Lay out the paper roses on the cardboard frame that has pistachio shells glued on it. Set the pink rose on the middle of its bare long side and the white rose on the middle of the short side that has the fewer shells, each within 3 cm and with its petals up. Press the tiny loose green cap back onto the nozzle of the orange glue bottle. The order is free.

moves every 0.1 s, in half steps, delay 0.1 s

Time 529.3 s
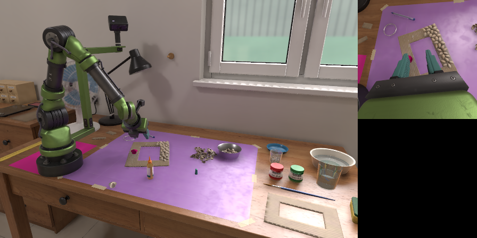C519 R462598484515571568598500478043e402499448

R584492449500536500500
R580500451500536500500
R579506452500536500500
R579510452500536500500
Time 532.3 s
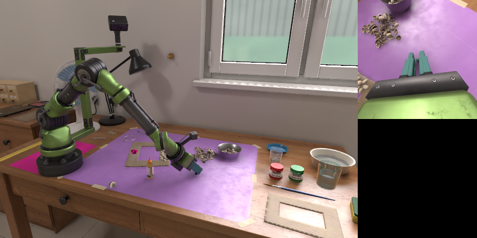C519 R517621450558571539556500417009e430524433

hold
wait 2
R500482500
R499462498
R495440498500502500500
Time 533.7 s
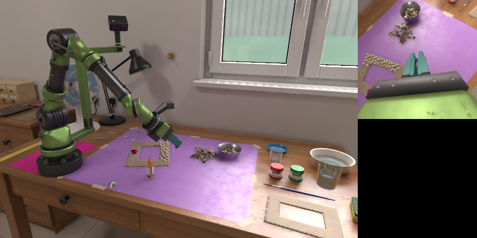C519 R493593452563570533547500412009e400498449

R412508508501504502500
R433510505
R456510502
R476508501
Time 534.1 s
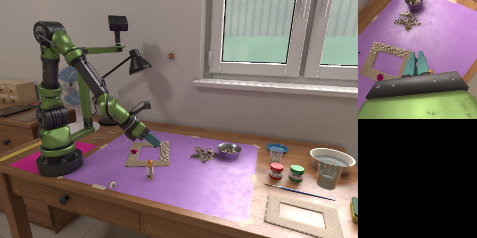C519 R476594453563571532545500411009e391495454

R487506502
hold
hold
hold
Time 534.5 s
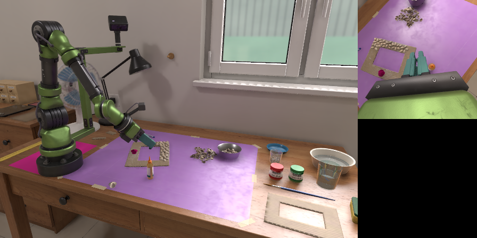C519 R473595454563571532545500411009e391495454

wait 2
R499500485
R500500469
R502500459
R502502459
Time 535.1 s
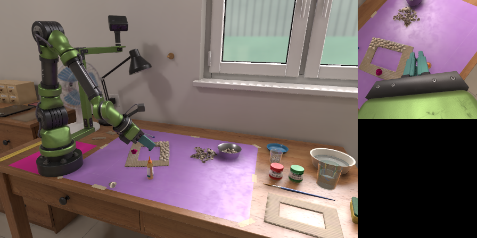C519 R473595448563571532545501411009e392495452

R500508469
R500514482
R501516493
R501518497
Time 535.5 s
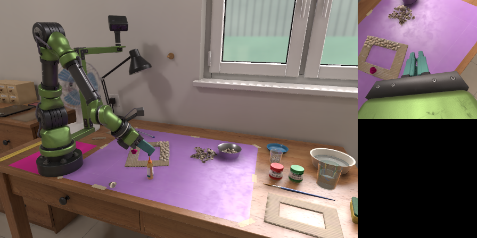C519 R473598443563571532545501411009e394496448

R500518500
R500518500
R500518500
R500516500
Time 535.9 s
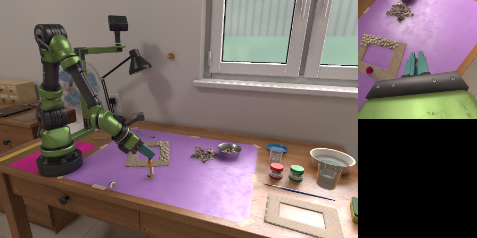C519 R473602443563571532545501411009e397498446

R500514500
R498516501498500501500
R498516501
hold
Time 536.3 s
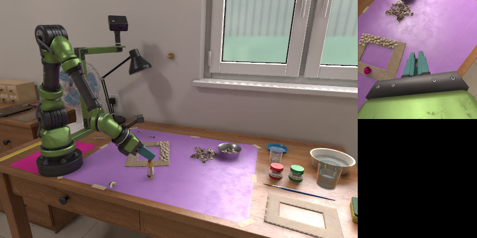C519 R474603443564570532545500411009e398498445

hold
hold
R500506500
R500500500499500503531
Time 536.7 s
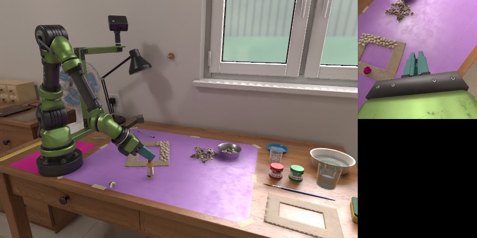C519 R473603443563570532545500411009e398498445

hold
hold
hold
R500498500
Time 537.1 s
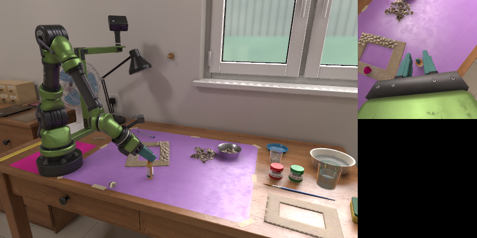C519 R473603443563571532545500411040e398498445

hold
hold
hold
R500484500
R495466498
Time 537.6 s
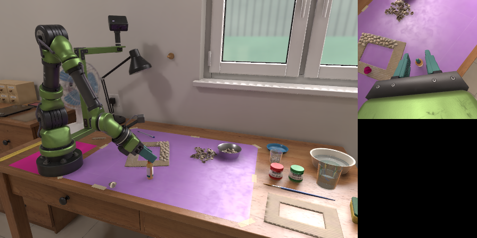C519 R473602443563571532545500411040e397497446

R482452491500496500500
R465448484498490501514
R441464476498482501500
R422488470499478503500
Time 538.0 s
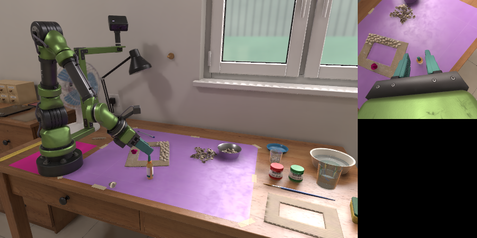C519 R468592441561571534550499413040e388494453

R419516467497474504500
R424540469497472504500
R434560475498472505500
R445570479497474504500
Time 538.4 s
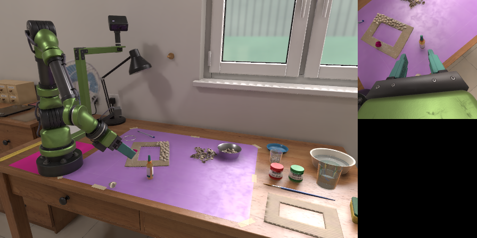C519 R450597433551574544566499425054e390496445

R455570482497478504500
R464564487497484504500
R478548491498490501500e511522454
R487530493
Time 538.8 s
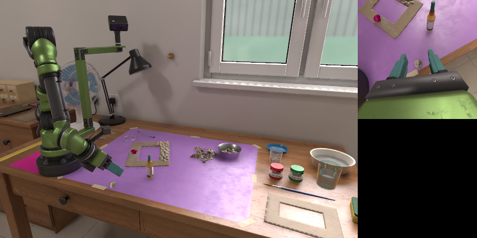C519 R441612430543575550576500435054e394502433

R492518497
R497510499
R499504498
hold
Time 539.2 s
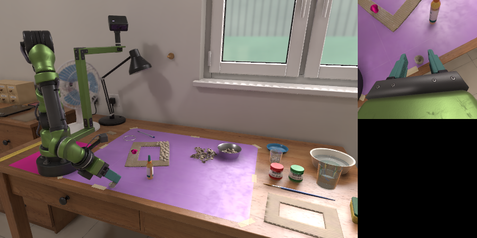C519 R440615429543575550577499436054e395503430

hold
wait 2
R502510504
R505522506501498502488
R505526506
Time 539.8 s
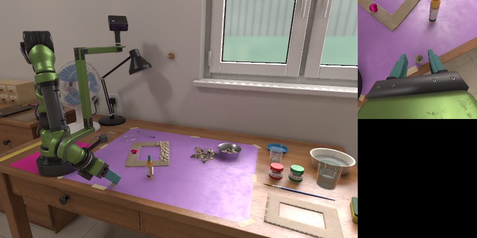C519 R440617430542575551577500436054e396504428

R504524503
R501518502
R500510500
hold
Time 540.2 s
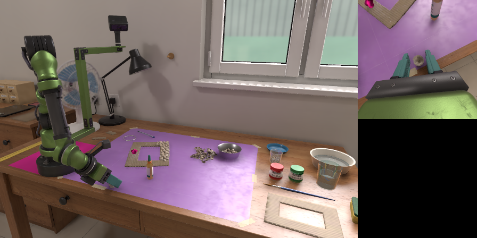C519 R441621431541575551577500437042e398507425

hold
R500500500500502500480
hold
hold
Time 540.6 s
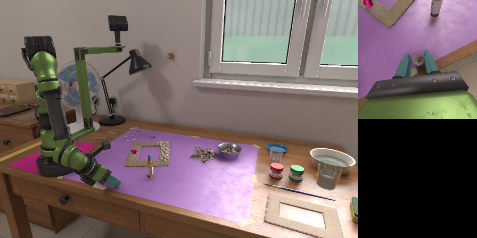C519 R441622430542575551577500436029e398507425

hold
hold
hold
hold
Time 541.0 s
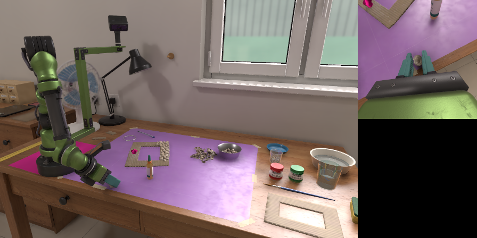C519 R441622430542575551577500436024e398506425

R501484502
R504466504500500500496
R516450523500502500509
R530444546500504500500
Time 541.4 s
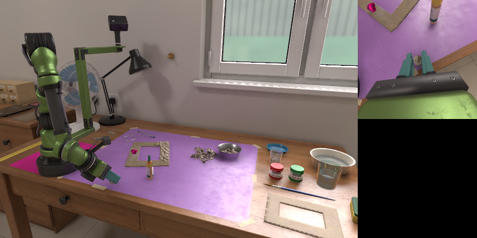C519 R442615433542576550576500435023e396502432

R542454566500506500500
R550472578500506500490
R555488582500508500509
R556498586501508497500
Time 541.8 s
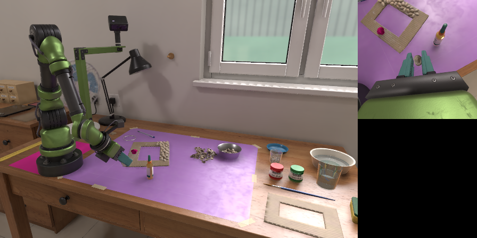C519 R453608449544576548573500432024e395497445

R556508584501508497500
R554520580500508500510
R544532565500506500500
R522524531500504500490
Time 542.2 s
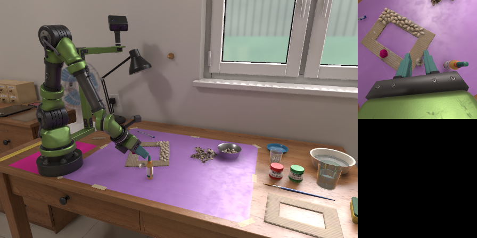C519 R464612466547576545569500428033e402499446

R505508506
hold
R500500500
hold
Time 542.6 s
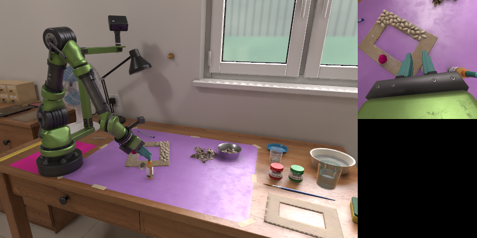C519 R465613467548576545569500427023e403500446

hold
R500500500491498509531
R501500502484496517500
R502498504478492522500
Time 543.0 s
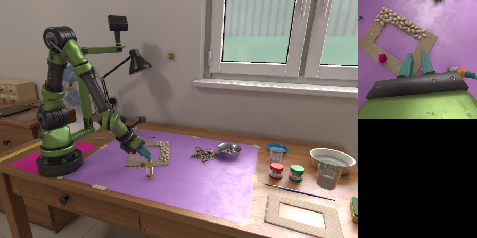C519 R465613468542581541570500428023e403499449

R499494503473486527500e502492557
R499490503469476527500e507494563
R497488504464464527500
R497490504463456525500
